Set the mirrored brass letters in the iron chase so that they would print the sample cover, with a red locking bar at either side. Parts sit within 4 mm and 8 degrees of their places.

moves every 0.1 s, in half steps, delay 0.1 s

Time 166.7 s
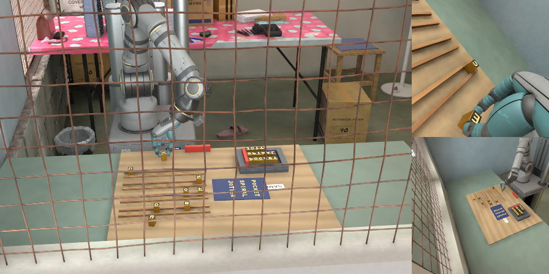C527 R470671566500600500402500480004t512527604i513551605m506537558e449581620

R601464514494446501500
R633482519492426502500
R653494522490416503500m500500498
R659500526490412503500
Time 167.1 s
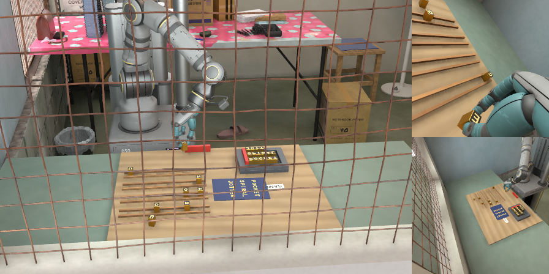C527 R488665569499600496414497448004t512527604i513551605m506537555e451581624

R661500525490412503500
R661500525489410506500m500501498
R660500523489410506500e550522475
R655500523489412508500e551526477
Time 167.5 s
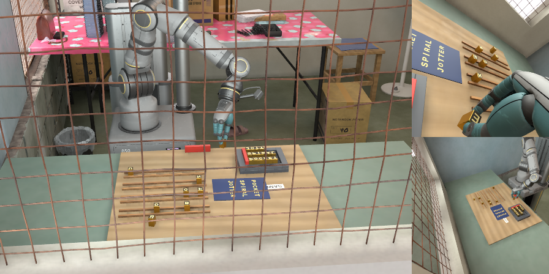C527 R516665573500599490453491412004t512527604i513551605m506538553e457583620

R641500522490422507500
R619502518490434507500
R586506513493452504500
R557510505495466503500
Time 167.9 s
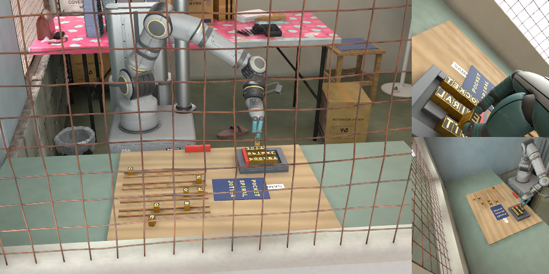C527 R540665577500599484497484401004t512527604i513551605m506538552e466588616

R530508502498482501500
hold
hold
hold
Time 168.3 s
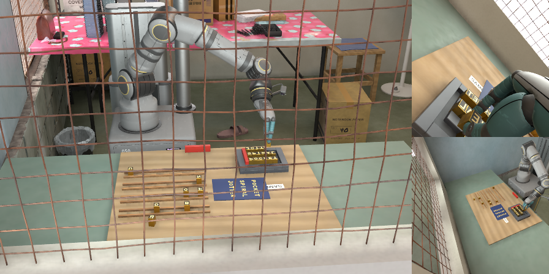C527 R546667578501598483509483402004t512527604i513551605m506538552e470590614

hold
R497500499
R497506499
R497510499
R499514498500502500500
R499512498
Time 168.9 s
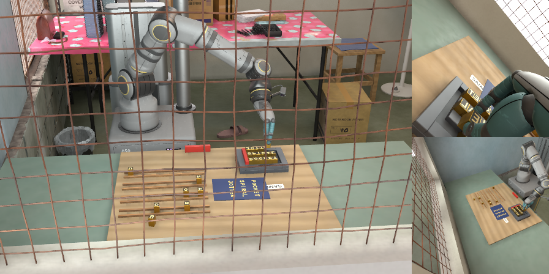C527 R546668578501598483509483402004t512527604i513551605m506538552e470591614

R499512498
R497512499
R497512499
R498510501
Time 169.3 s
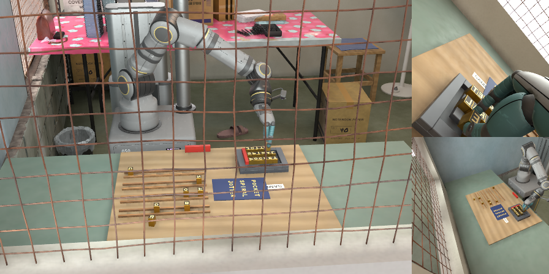C527 R546670578501598483508483402004t512527604i513551605m506538552e471591613

R497508504
R498506505
R497506504504500500500
R496506497514500501500
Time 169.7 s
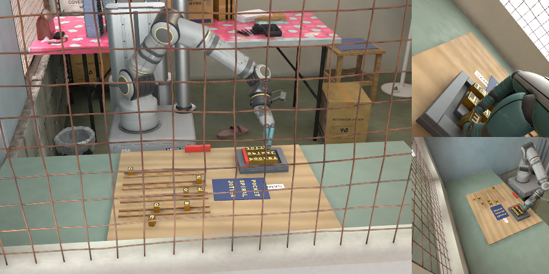C527 R546672578501598483508482402004t512527604i513551605m506538552e472592613

R495508491522500502500
R494508489524500503500
R492508489523500501500t502509497i502490496
R494502492516500500500t500503499i500497499
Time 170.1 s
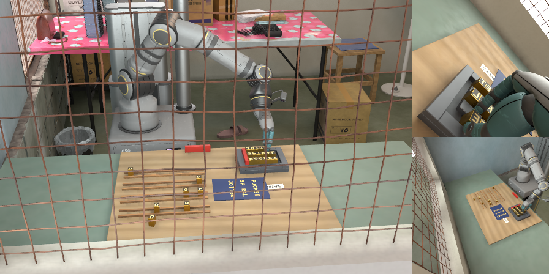C527 R545674578500600494508494400004t512528604i513551605m506538552e471592611

Rt500499500i500501500
Rt500499500i500502500
Rt500499500i500502500
Rt500498500i500502500
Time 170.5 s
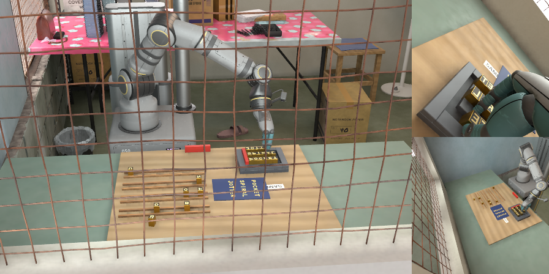C527 R545674577500600500508500400007t512525604i513553605m506538552e470593609

R497498499t500498500i500503500
hold
Ri499503500
hold
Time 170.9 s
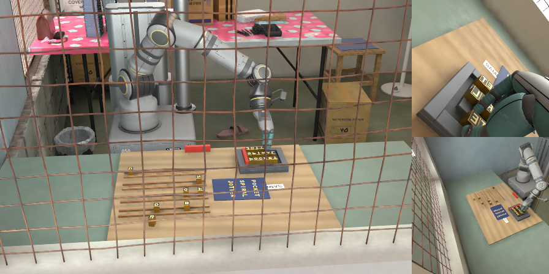C527 R545674577500600500508500400010t512524604i513554605m506538552e469593610

hold
R496480497
R494462494i500503501
R481450478501502502500i500502501
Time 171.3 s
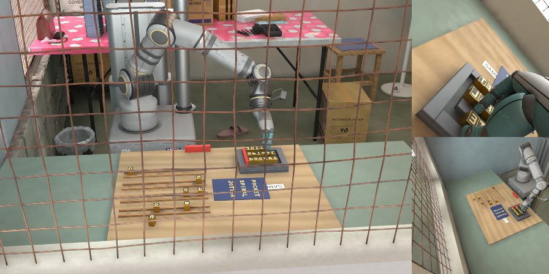C527 R545672577500600500508500400011t512524604i512556605m506538552e469592610

R462454459501504506500t500498500i500502500m500499504
R437470429502506512500m500499505
R416486407504508516500m500500505
R403496391502510517500m499500505
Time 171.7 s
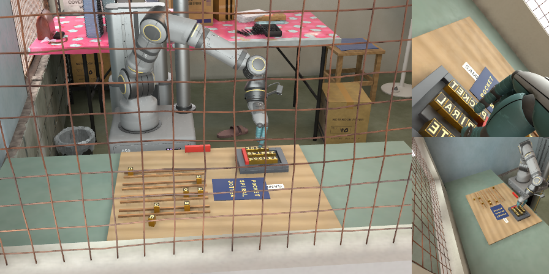C527 R537665569495600500505501400013t512522604i512558605m506537556e464590611

R398498387502510517500m500500502
R396498388501510518500i500499500m500500502
R396500388501510520500m500500502
R396500388501510520500
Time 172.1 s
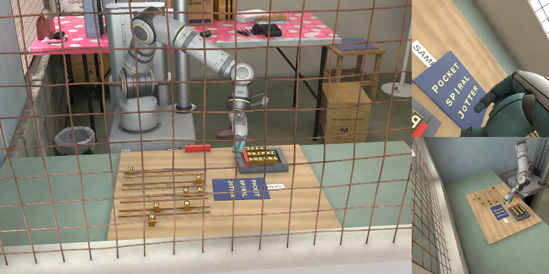C527 R520665549485599502499502400013t512522604i512558605m506537559e459589607

R396500388501510518500
R396500388501510518500m500500502
R399500388501510518500
R398500387501510518500
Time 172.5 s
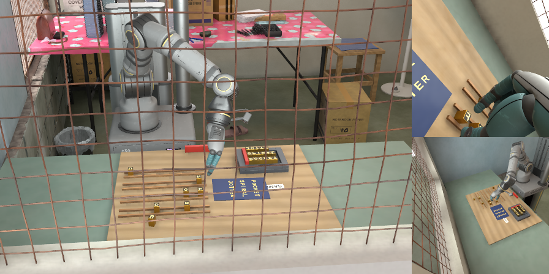C527 R501665530474596505493503400013t512522604i513558605m505537562e455592601

R399500388501510518500
R396500388499510519500
R400502390499508519500
R409514403498508517500
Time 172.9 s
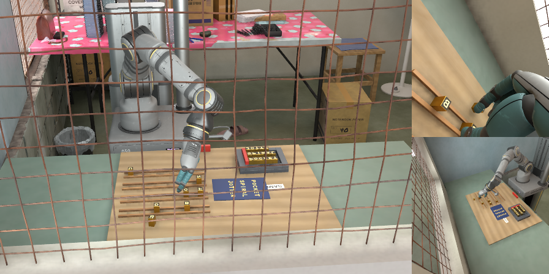C527 R483665510464593507486502401013t512522604i513558605m505537562e453599593

R424526418499506514500
R445540441499504510500
R462542459499502507500
R480530479
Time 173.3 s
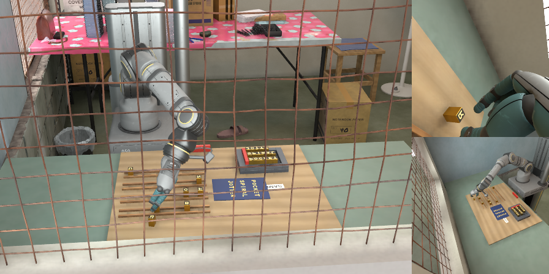C527 R471670496456590509482501402013t512522604i513558605m505537562e453609584

R491514491
hold
hold
hold
R500512500
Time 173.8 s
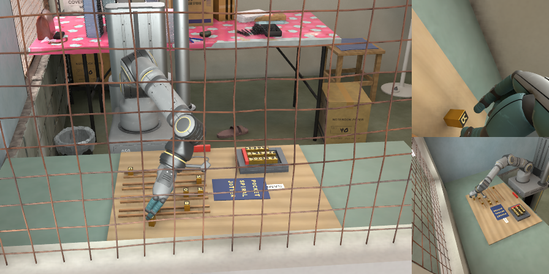C527 R469673494455589509482501402013t512522604i513558605m505537562e453612583

R502524499
R503526501t501504499i501495499m500500499
R500516500t500502500i500497500m499500500
R498508501t500504500i500496500
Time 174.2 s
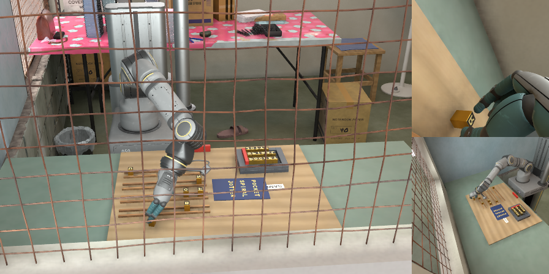C527 R469676494455589509482501402012t512522604i513557605m505537562e454613582

Ri500497501m500500501
Rt500503500i500495500
R500500500t500503500i500494500
Rt500501500i500497499
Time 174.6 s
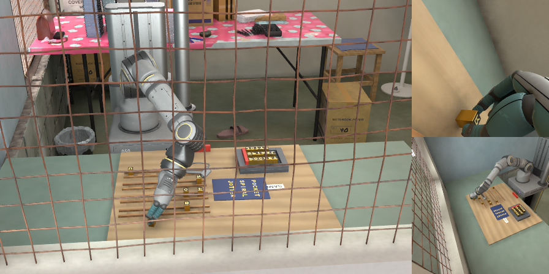C527 R469677494455589509482500402006t512526604i513552606m505537563e454614582

Rt501506498i501493497m500500498
R498496501500498500500t501512496i502488495m500500497
R498490501t501513495i502487495
R498462501i502488496m500500497
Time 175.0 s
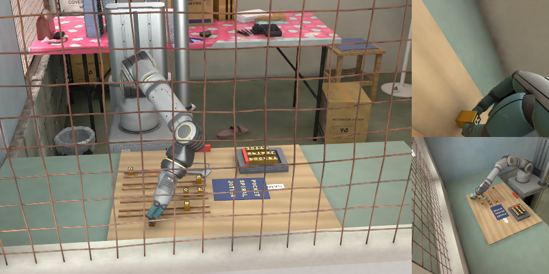C527 R469677494455589509482501402005t512526604i513550605m505537561e454614582

R500436500t501512496
R499414498m500500497
R497408499
R498406501
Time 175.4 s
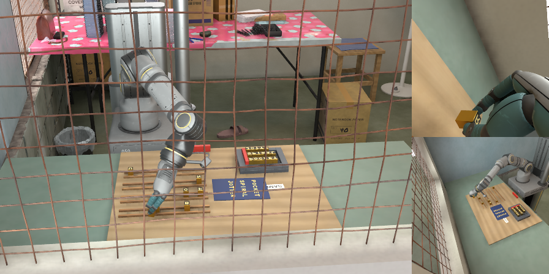C527 R469668494455589508483500401004t512527604i513550605m505537558e453611583

R498412501t502512497m500500497
R498438501
hold
Rm500500498
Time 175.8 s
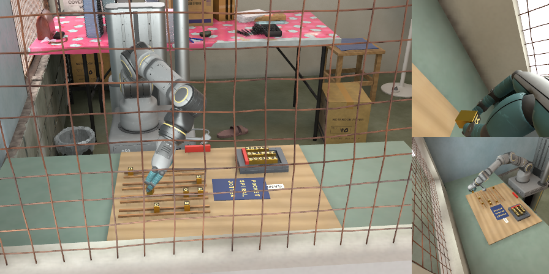C527 R469653494455589508483500401004t513527604i513550605m506537555e453608585

hold
hold
R497496495496502500500
R490480469481502499500
R482452433458500498500
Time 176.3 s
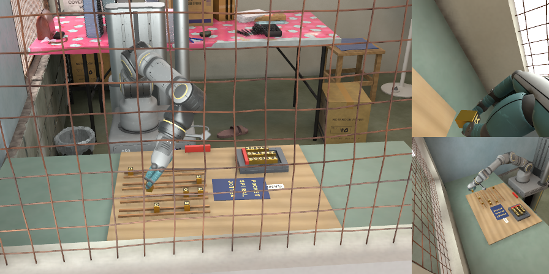C527 R469652494455589508483500402004t513527604i513550605m506537553e453608585

R483426405433492498500
R497414402419480493500
R515422419420470491500
R528442446433464490500e481462524
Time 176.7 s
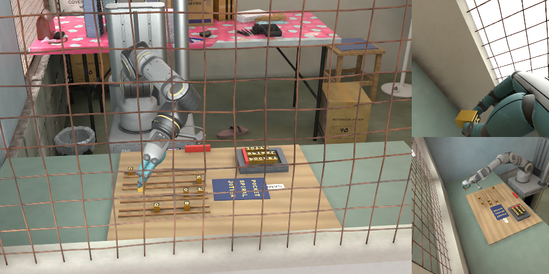C527 R467642479457587477486468406004t513527604i513550605m506537553e453607586

R529464469450466491500
R524480485466474491500
R516492491481484494500
R507496496491492496500
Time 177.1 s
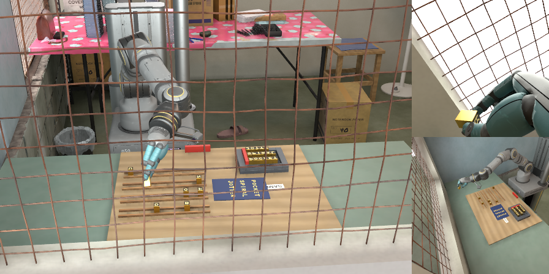C527 R472633471470575441500438421004t513527604i513550605m506537553e450602589

hold
hold
hold
hold
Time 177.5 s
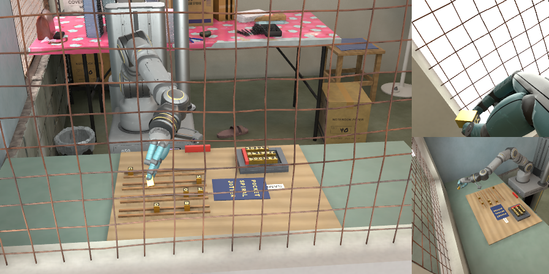C527 R473633470473573437501435424004t513527604i513550605m506537553e450601590

R504498500500494500500
R515496499500484496500
R530500500502470492500e497488511
R538510507504460486500e503482519
R535522515506458486500e504480520
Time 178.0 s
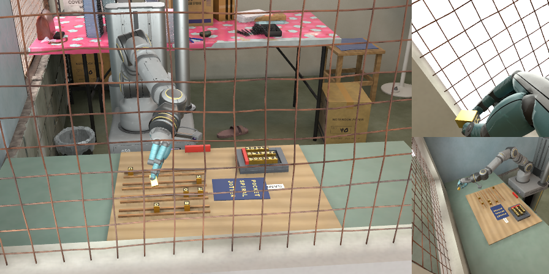C527 R476633470480574436506435424004t513527604i513550605m506537553e449600590

R525530521508466489500e500482516
R513530520507476492500e492488511
R506522515504486495500e489492506
R500512509e492496502
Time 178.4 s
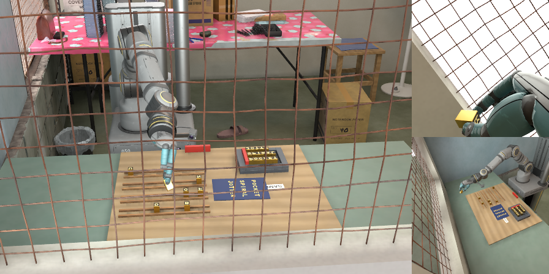C527 R482637473499577436518437424004t513527604i513550605m506537553e450597593

Rt500513496m500501499e496498502
R498500501
hold
hold
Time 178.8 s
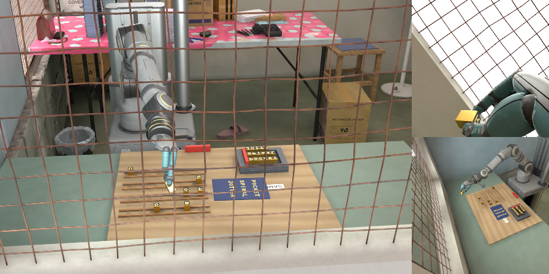C527 R482639474502578437520438424005t512527604i513550605m506538552e449597594

hold
R499498503502498499500
R501496506504496500500
R500494513509492500500e515490515
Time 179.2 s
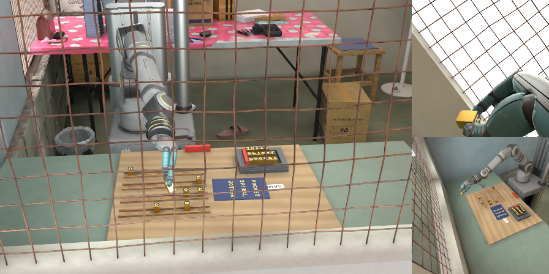C527 R482639474502578437520438424005t512527604i513550605m506538552e449597594

R500492521513490500500e523484522
R496492531521488500500
R490494544528486501500e519474535
R478500557533488503500e500472538
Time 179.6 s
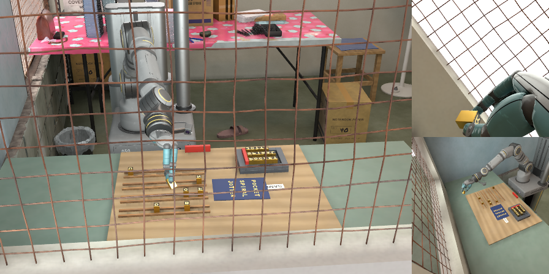C527 R483638477505582443524444421005t512527604i513550605m506538552e452594597

R460506569538494502500e481468540
R440516582543504504500t503512496e467466545
R416522597548514504500e461462555
R395524609549526503500e462462564
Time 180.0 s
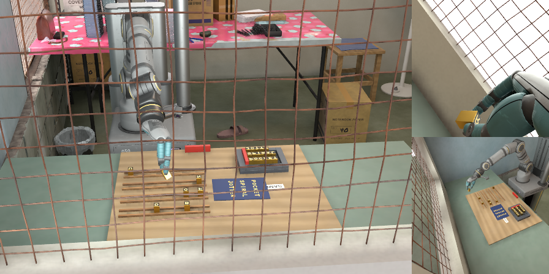C527 R477640489506592462529462412005t512527604i513550605m506538552e450589604

R390522607546532500500e466468564
R409514583534530500500e477478551
R443508551522520499500
R475502520
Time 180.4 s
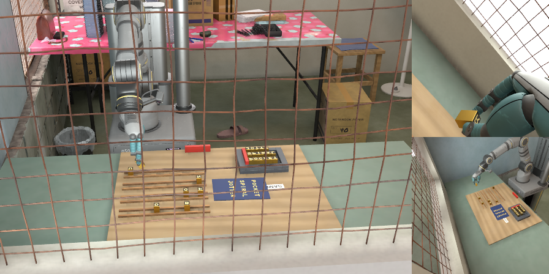C527 R459644508501599487514487402005t513527604i513550605m506538552e444583615

R494500506504504500500
R498500501
hold
hold
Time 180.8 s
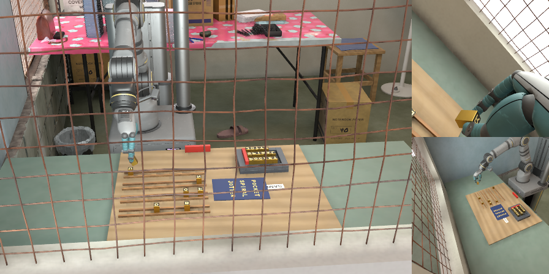C527 R456644511501600492509492401005t513527604i513550605m506538552e443582617

R516504509499482498500
R537508526497464495500
R561516547495436491500
R581520561492418489500
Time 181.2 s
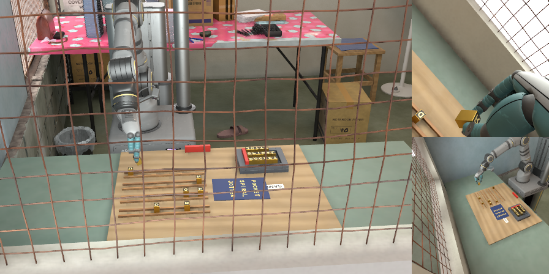C527 R460645514504600491522491403005t513527604i513550605m506538552e442582617

R592522569486406487500
R598522572483402486500
R600522571482400487500
R600522571482400487500
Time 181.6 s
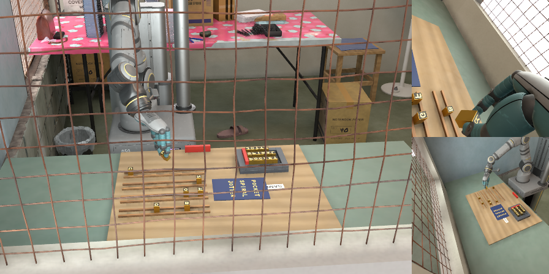C527 R477650526516598489569481430005t513527604i513550605m506538552e440581620

R600524571480400488500
R598524572476400490500
R599524574475400491500t500513496
R599524574472402495500
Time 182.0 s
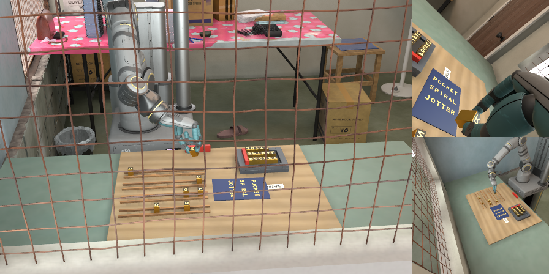C527 R494654538528595490594471484005t513527604i513550605m506538552e438583614

R599524574470404496500
R600524571468404495500
R600524571466406496500
R598524572464406497500
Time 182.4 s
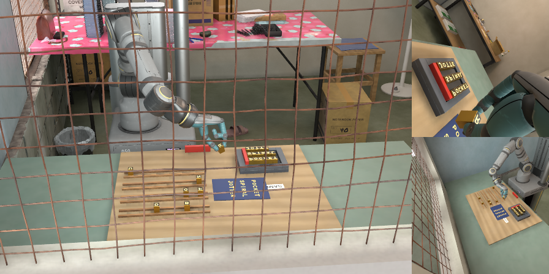C527 R512658552536593491585471545005t512527604i513550605m506538552e440588605

R598524572461408498500
R598522572459410499500
R598524572457412500500
R596522573455414501500
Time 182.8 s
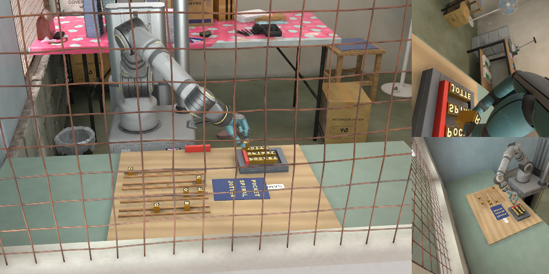C527 R530662564542590491546487588005t512527604i513550605m506538552e448594597

R587518565458422502500
R572512554464436501500
R553508540473454501500
R535508527482468501500
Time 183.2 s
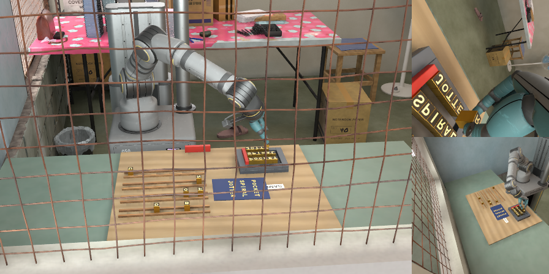C527 R545666575546588490501511599005t512527604i513550605m506538552e461600595

R517506514489484501500
hold
hold
R497498499
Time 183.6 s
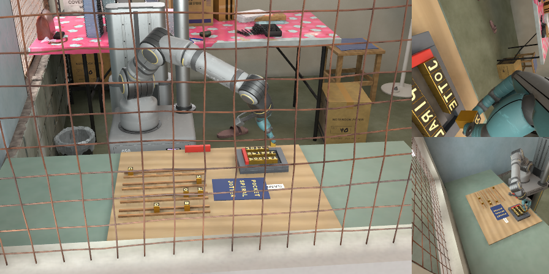C527 R549667578546588489491517598005t512527604i513550605m506538552e466601596

hold
Rt502513496
R497504499
R497508499
R497512499502502499500
R497512499
